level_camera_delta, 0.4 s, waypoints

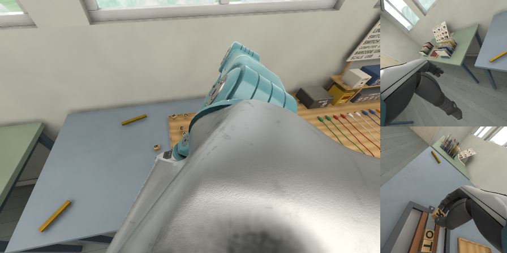R -94 606 262, 0 100 0, -99 0 12, 17, tips 15 30 124, 23 62 125, 6 62 125. L -468 307 -234, 0 100 0, 94 0 -34, 96, tips 15 12 123, 21 -106 124, 4 -106 125. Base. Head -70 51. Camera 686, 0 77 63, 100 0 0

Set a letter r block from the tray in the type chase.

R507513455500467499485t501513496i499494498m499494498
